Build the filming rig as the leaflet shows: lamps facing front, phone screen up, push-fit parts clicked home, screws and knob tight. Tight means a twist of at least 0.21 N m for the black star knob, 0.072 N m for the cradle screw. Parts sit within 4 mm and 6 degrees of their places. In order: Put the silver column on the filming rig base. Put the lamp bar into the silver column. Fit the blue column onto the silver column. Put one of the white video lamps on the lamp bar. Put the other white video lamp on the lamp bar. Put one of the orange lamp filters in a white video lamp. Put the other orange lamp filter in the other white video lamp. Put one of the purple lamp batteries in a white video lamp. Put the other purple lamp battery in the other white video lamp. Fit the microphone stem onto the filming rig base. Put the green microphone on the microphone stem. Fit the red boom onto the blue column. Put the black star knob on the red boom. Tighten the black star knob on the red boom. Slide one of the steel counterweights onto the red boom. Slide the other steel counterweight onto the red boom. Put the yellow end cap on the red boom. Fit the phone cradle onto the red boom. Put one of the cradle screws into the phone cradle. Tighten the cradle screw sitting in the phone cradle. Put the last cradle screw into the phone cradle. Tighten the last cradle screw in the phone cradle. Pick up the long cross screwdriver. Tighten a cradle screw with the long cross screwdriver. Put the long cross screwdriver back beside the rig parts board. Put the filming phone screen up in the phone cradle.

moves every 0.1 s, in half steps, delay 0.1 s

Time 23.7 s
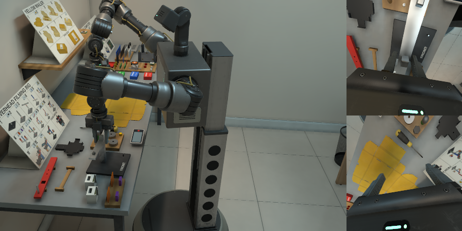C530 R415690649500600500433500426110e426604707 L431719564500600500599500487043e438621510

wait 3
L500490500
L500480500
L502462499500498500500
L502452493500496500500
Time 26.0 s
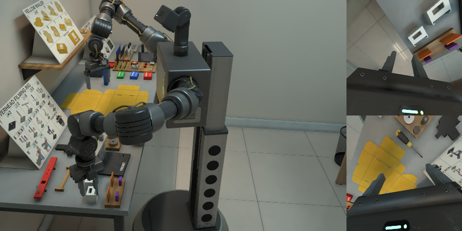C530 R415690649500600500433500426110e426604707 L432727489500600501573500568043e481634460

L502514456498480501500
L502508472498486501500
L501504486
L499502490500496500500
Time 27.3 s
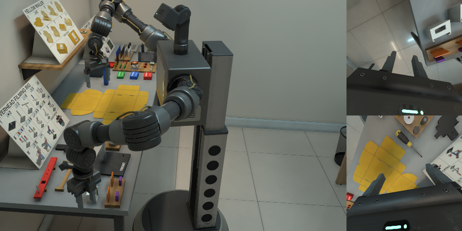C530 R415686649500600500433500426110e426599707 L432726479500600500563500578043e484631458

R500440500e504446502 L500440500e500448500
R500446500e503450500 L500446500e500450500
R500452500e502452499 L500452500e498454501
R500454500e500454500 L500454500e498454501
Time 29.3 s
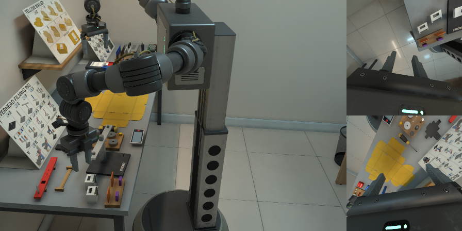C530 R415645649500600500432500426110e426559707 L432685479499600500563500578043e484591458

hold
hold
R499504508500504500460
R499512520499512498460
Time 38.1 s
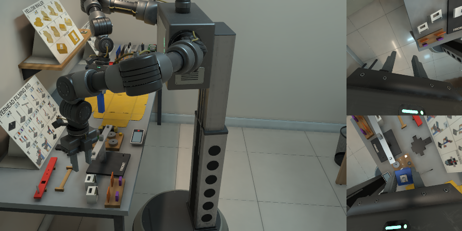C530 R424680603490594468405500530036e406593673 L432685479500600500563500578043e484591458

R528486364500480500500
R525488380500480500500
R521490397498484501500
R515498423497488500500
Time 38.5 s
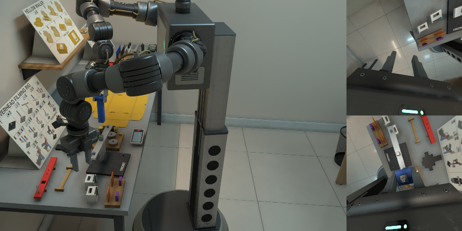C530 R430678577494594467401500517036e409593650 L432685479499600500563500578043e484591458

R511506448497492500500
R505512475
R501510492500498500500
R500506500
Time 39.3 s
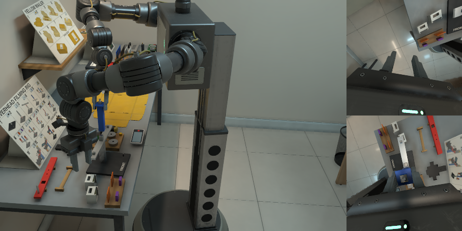C530 R431680568496594466401500512036e410595644 L432685479499600500563500578043e484591458

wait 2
R499500493
R500502484
R499506474
R498510470
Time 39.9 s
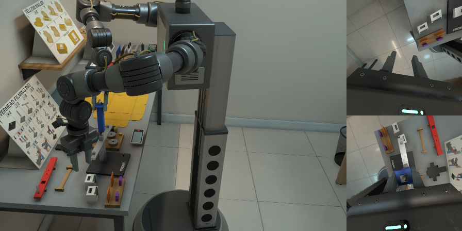C530 R431681565496594466401500512036e411596642 L432685479499600500563500578043e484591458

R499512477
R499512490
R500512497
R500510500
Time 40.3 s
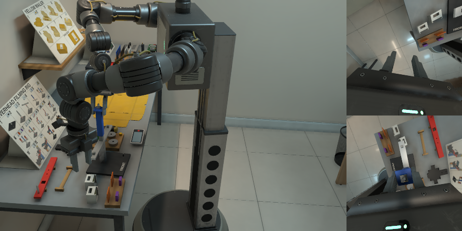C530 R431683562496594466401500512036e412598639 L432685479499600500563500578043e484591458

R501508502
R501504502
hold
R500500500
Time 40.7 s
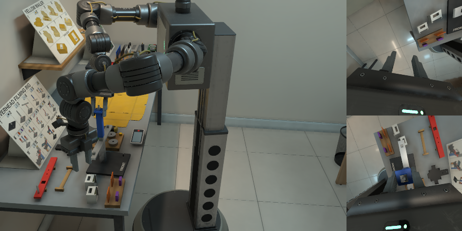C530 R431685562496594466401500512036e411599639 L432685479499600500563500578043e484591458

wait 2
R500506500
R500514500
R500522500
R501524502
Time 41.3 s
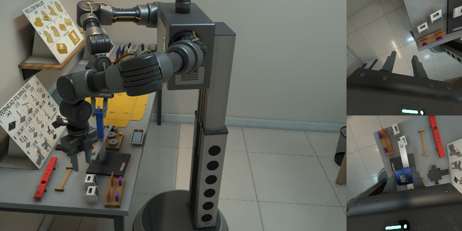C530 R431686562496594466401500512036e411601638 L432685479499600500563500578043e484591458

R501524502
R500520500
R498516501
R498520501
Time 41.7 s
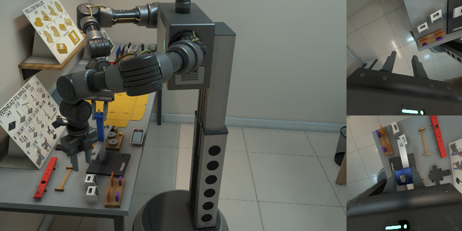C530 R431689562496594466401500512036e411603638 L432685479499600500563500578043e484591458

R498520501
hold
hold
hold
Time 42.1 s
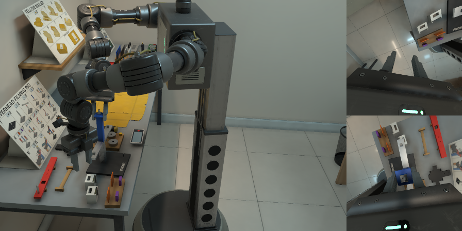C530 R431690562496594465401500512036e411603638 L432685479499600500563500578043e484591458

R500512500
R500506500
R500500500
R500496500
R501494502
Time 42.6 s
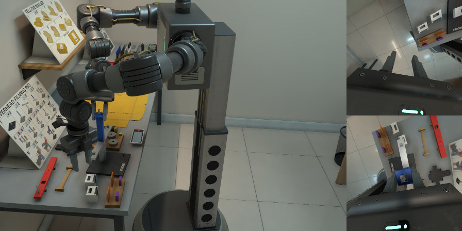C530 R431690562496594466401500512036e411603639 L432685479500600500563500578043e484591458

R501494502500500500500
hold
hold
R500496500
R500498500500500500517
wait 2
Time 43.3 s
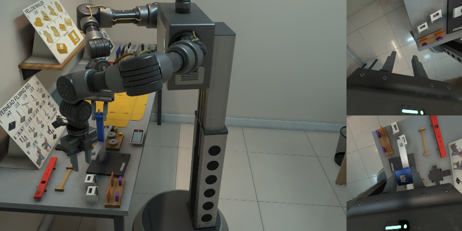C530 R431689562496594466401500512042e411603638 L432685479499600500563500578043e484591458

hold
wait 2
R501502502
hold
R501502502
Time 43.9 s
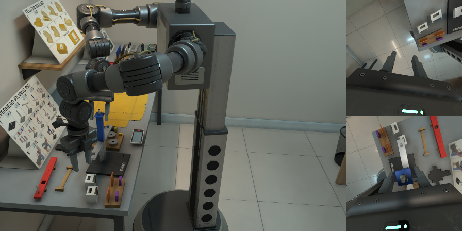C530 R431689562496594466401500512053e411603639 L432685479499600500563500578043e484591458

R501502502
hold
hold
hold
R501490504 L500504503500508500522
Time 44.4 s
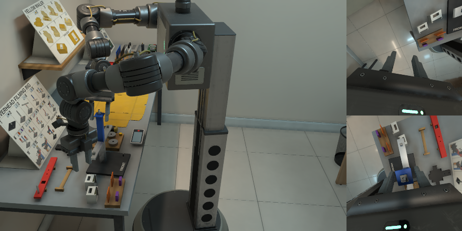C530 R431690562496594466401500512053e411603639 L432685479499600500563500578043e484591458

R502478509 L499510508500520500500
R502458514e499460514 L499520514499540498500e486518502
R501444523 L499528520499558498500e486522502
R499436530500502500500 L498538525500574500500
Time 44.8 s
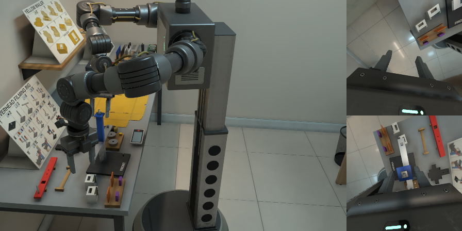C530 R431683564496594466401500512053e411597641 L432688481500600500579500561065e482593459

R502442538502506499500 L497544530500582500500e480530504
R496468554504514499500 L496548532500584500500
R491494572506522498500 L498552534500586500500
R486518597509534498500 L496560538500586500500e469544513
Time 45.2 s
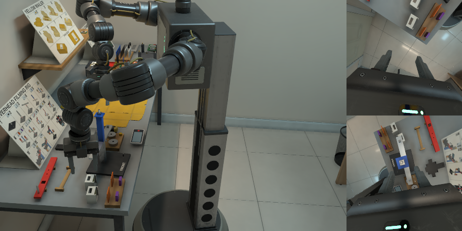C530 R431676574494594468402500520053e409591648 L431698487500600500599500510065e477599460

R485526617509542498500 L494568545500586500500
R484532631510550496500 L494578551501584502500
R483534636510554494500e489504570 L493578553501582502500
R486536637512560492500 L497574548500582500500
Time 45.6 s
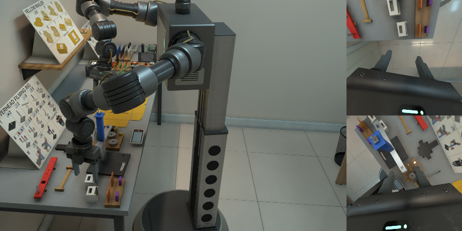C530 R428681598487596476413501550053e407592662 L430712496501600500589500455065e469608465

R488536638512564492500 L496562541500582500500e470548523
R492536637512570489500 L499552533500584500500e477544520
R495534637511572488500 L498544528501584502500e479530518
R498536637509572486500 L498542525501586502500
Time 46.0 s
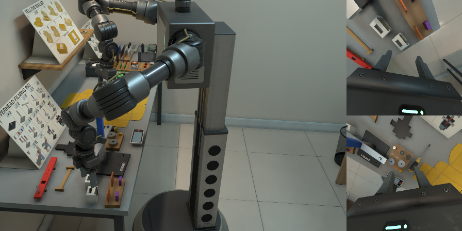C530 R426688624486598490444501583053e406594677 L430723503501600500551499414065e463616469

R497534640508570488500 L497538524501582502500e483530517
R499534639505562488500 L496538520500568500500e489536515
R502532636504552489500 L498538515500548500500e491532514
R503530635504544489500 L501530507500526500500e492518509
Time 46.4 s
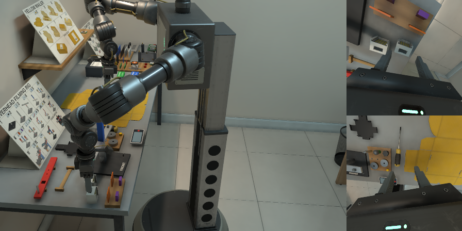C530 R426695651492600498483501599053e410599702 L429731507501600500508500400065e460621473

R503528635502538490500 L501518502501512502500
R503528635502534493500e579518646 L502508499
R505528634500530494500
R504526626500524494500
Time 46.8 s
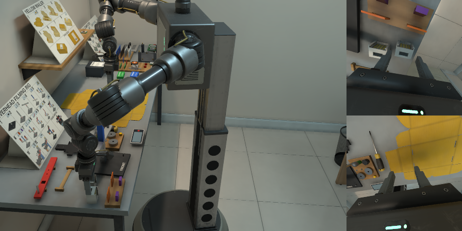C530 R426700677497600500507500600053e425603731 L429733508500600500502500400065e459623473

R503524619500520497500
R503518598500516497500
R502514575502512499500 L500500500
R501510550502506499500
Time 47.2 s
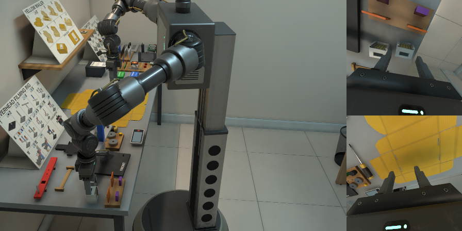C530 R427704697500600500519500598053e442607748 L429733508500600500502500400065e459623473

R499506530500504500500
R500504516
R499502508
hold
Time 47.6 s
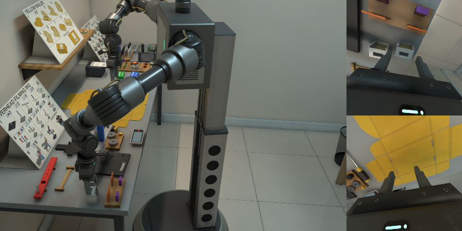C530 R427705701500600500520501598053e447607751 L429734508500600500502500400065e459623473

hold
hold
R500500500
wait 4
R500498500
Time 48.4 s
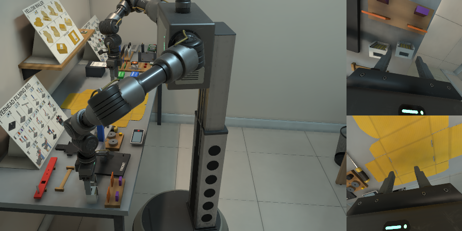C530 R427705702500600500521500598053e447607751 L429734508500600500502500400065e459623473

hold
R499498498
hold
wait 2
L500506500
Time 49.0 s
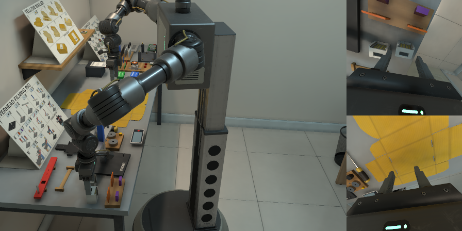C530 R427705701500600500520500598053e447607751 L429734508500600500502500400065e459623473

L500514500
L501528502
L500538500
L502544499
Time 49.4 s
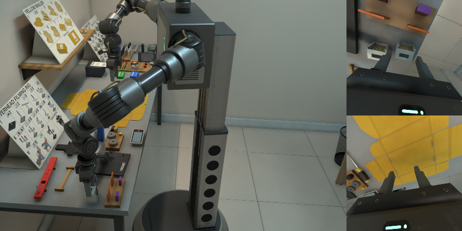C530 R427705701500600500520500598053e447607751 L429738508501600500502500400065e459626475

L502540499498500501500
L502532499
L498522501
hold
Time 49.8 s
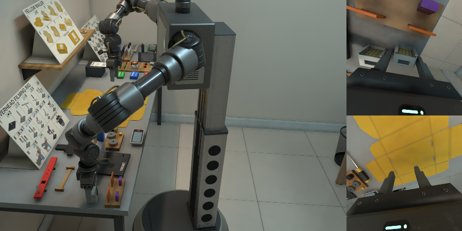C530 R427705701500600500520500598053e447607751 L429745508500600500502500400065e458630476

hold
hold
L502500499500500500460
L502500499500500500460
L500500500500500500460
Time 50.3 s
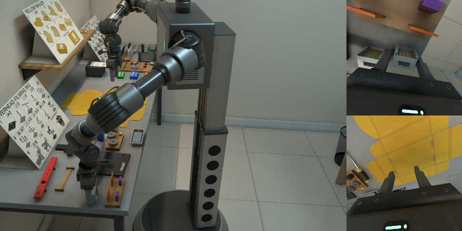C530 R427705701500600500520500598053e447607751 L429745508500600500502500400055e458631477

L500500500500500500460
L500500500500500500490
L500500500500500500490
L500500500500500500490
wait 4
L500490500
L501480502
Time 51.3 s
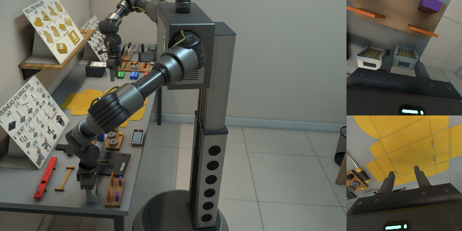C530 R427705701500600500520500598053e447607751 L429745508500600500502500400050e458631477

L500460506
L502444514500502500500
L500420527500504500500
L502404536502506499500
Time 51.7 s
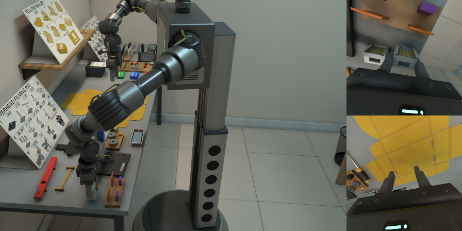C530 R427705701500600500520500598053e447607751 L429737509500600500502500400050e458624474

L501390544502506499500e486428499
L503386553499508498500
L507390563499510498500
L509402572499512498500
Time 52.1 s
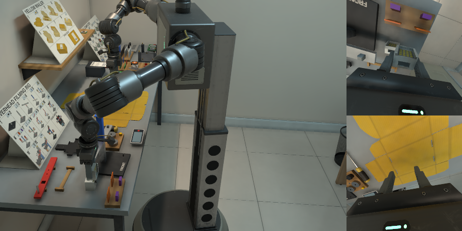C530 R427705701500600500520500598053e447607751 L430716518500600500497500400050e455611475

L511426573500510497500
L509446569500510497500
L506474556
L504496541500506500500
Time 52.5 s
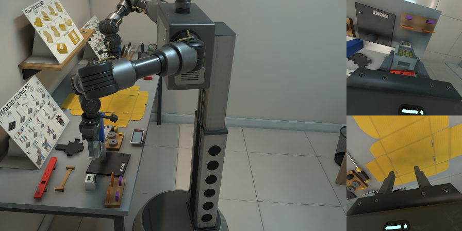C530 R427705701500600500520500598053e447607751 L431702532500600500490500401050e448604482

L501508523
R502498499 L501510510
hold
hold
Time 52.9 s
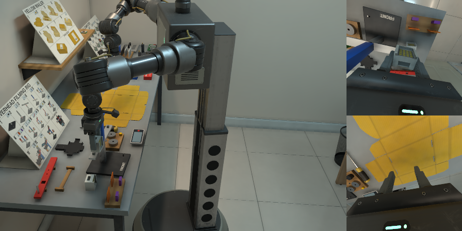C530 R427705701500600500520500598053e447607751 L432704536500600499488500401050e446606485

hold
L500500500
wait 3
L494502502
L488506505
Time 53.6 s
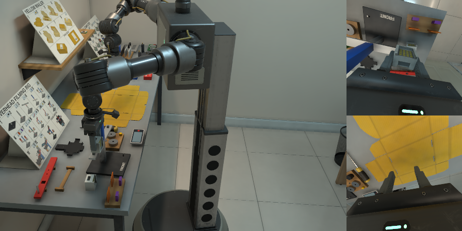C530 R427705701500600500520500598053e447607751 L432704536500600500488500401050e446606485

L482514510e488506516
L479520513e485508519
Re495494497 L484520509
L493518504
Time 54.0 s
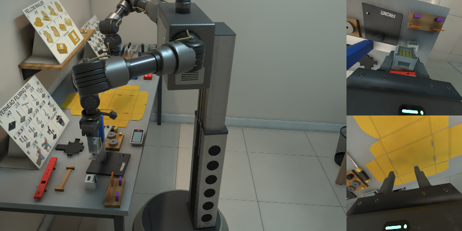C530 R427705701500600500520500598053e447607751 L428707538500600500488500401050e444608488

L500514500
L502512499
L500508500
L500506500
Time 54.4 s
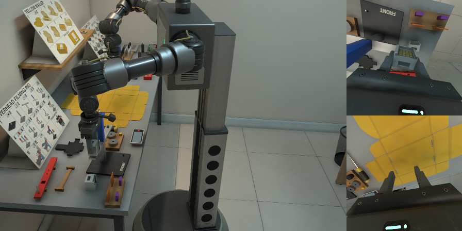C530 R427705701500600500520500598053e446606751 L428710538500600500488500401050e444610488

hold
hold
hold
hold
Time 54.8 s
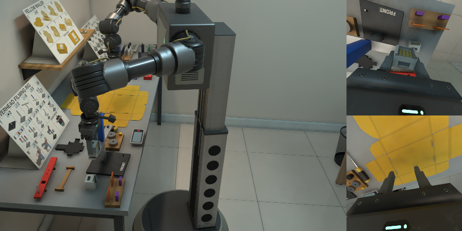C530 R427705701500600500520500598053e446606751 L428710538500600500488500401050e444610488

L500504500
L500510500
L500512500
L502510499
R500500500
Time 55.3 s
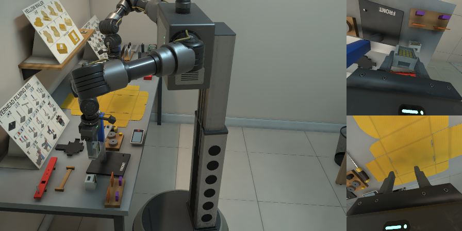C530 R427705701500600500520500598053e446606751 L428712538500600500488500401050e444611489

hold
L500500500
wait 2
L500500500500500500512
hold
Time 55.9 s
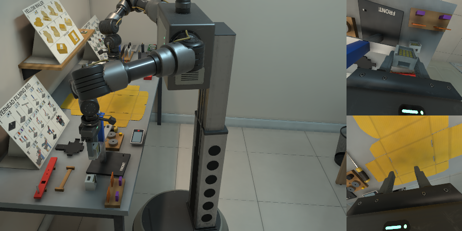C530 R427705701500600500520500598053e446607751 L428713538500600500488500401050e444612489

hold
hold
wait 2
L500490500
L500480500
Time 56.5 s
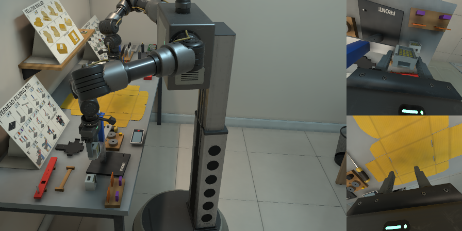C530 R427705701500600500520500598053e446607751 L428713538500600500488500401062e444611489

L500460500
L499448498500500497500
L488448489499498490500
L479464481497494481503
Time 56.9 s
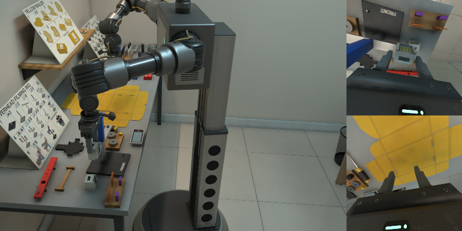C530 R427705701500600500520500598053e446607751 L427705538501600500488500401062e444605488

L462490472497492469500
L454514466497490460500
L457538466498490462500
L469556471500490466500
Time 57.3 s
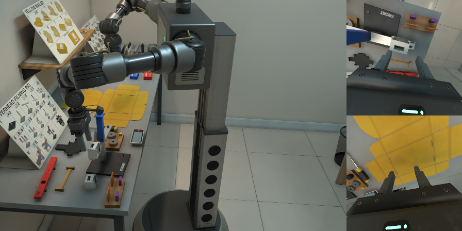C530 R427705701500600500520500598053e446607751 L420703532522597499494500400065e439606495

L487582476498492470500
L497600479498494470500
L503604482499494474500
L504594486499494480500
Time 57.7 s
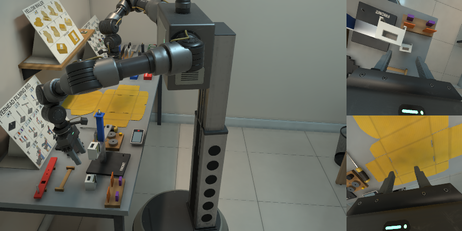C530 R427705701500600500520500598053e446607751 L418720527543590500499500400065e433622510

L508572491499496487500
L512552495
L510530496499500498500
L506516498
